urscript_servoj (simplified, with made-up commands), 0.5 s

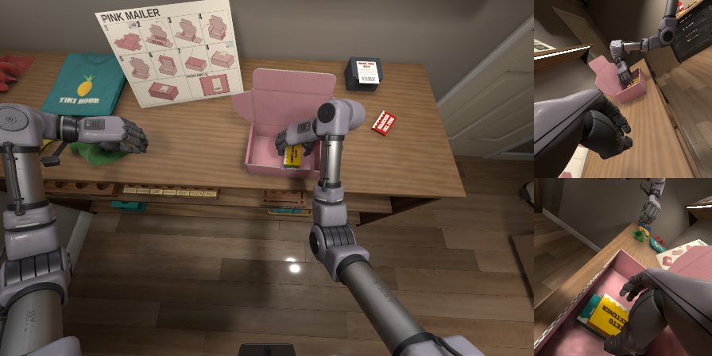R joints 34 -10 89 32 -111 -63, 549 -89 913, 1 3 -100, 11 99 4, 70, tips 15 4 124, 24 89 126, 5 89 126, -15 90 122, -37 89 109. L joints 29 46 91 96 -96 -57, 511 379 999, 7 -25 -97, -26 93 -26, 5, tips 15 -37 124, 21 -57 126, 5 -57 126, -12 -58 122, -30 -58 110. Torso joints 519. Base. Head 0 69. Camera 216 0 1526, 36 0 -93, 0 -100 0
right: servoj([0.5878, -0.1795, 1.5608, 0.5550, -1.9387, -1.1071])
right: rq_move(70)
right: set_thumb([0.015, 0.004, 0.124])
right: set_index([0.024, 0.089, 0.126])
right: set_middle([0.005, 0.089, 0.126])
right: set_ring([-0.015, 0.090, 0.122])
right: set_little([-0.037, 0.089, 0.109])
left: servoj([0.5061, 0.8028, 1.5905, 1.6763, -1.6827, -0.9916])
left: rq_move(242)
left: set_thumb([0.015, -0.037, 0.124])
left: set_index([0.021, -0.057, 0.126])
left: set_middle([0.005, -0.057, 0.126])
left: set_ring([-0.012, -0.058, 0.122])
left: set_little([-0.030, -0.058, 0.110])
set_torso([0.519])
set_base([0.000, 0.000, 0.0000])
set_head([0.0011, 1.1986])

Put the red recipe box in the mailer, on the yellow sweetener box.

right: servoj([0.5732, 0.1067, 1.7728, 0.9850, -1.9745, -0.8742])
right: rq_move(17)
right: set_thumb([0.015, -0.005, 0.124])
right: set_index([0.025, 0.098, 0.126])
right: set_middle([0.005, 0.099, 0.126])
right: set_ring([-0.016, 0.099, 0.122])
right: set_little([-0.038, 0.097, 0.106])
left: rq_move(241)
left: set_thumb([0.015, -0.038, 0.124])
left: set_index([0.021, -0.056, 0.125])
left: set_middle([0.005, -0.058, 0.126])
set_base([0.000, 0.000, -0.0003])
